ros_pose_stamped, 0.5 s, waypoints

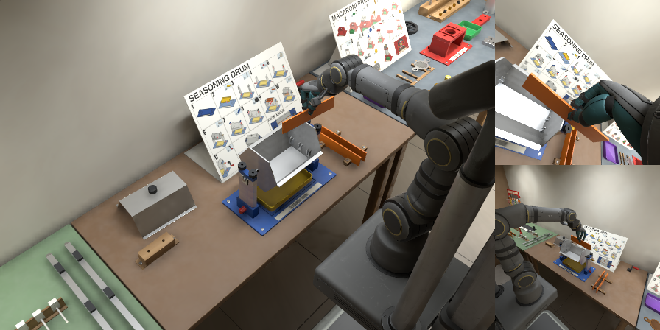R 436 -68 294, 0 -1 -100, 98 -22 1, 0, tips 12 33 104, 20 43 106, 4 44 105. Base. Camera -169 741 1116, 50 -48 -72, -70 -72 -1
pose: {position: {x: 0.4356, y: -0.0679, z: 0.2941}, orientation: {x: 0.780, y: 0.625, z: -0.003, w: 0.006}}
gripper: {position: 0.0000}
thumb: {thumb_x: 0.0118, thumb_y: 0.0334, thumb_z: 0.1043}
index: {index_x: 0.0205, index_y: 0.0429, index_z: 0.1058}
middle: {middle_x: 0.0039, middle_y: 0.0445, middle_z: 0.1048}
base: {forward: 0.0000, left: 0.0000, turn_left: 0.000}

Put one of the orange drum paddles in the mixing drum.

pose: {position: {x: 0.4346, y: -0.0008, z: 0.2633}, orientation: {x: 0.709, y: 0.706, z: -0.003, w: 0.000}}
thumb: {thumb_x: 0.0176, thumb_y: 0.0657, thumb_z: 0.0857}
index: {index_x: 0.0145, index_y: 0.0248, index_z: 0.0967}
middle: {middle_x: 0.0039, middle_y: 0.0305, middle_z: 0.0958}
base: {forward: -0.0002, left: 0.0007, turn_left: 0.000}
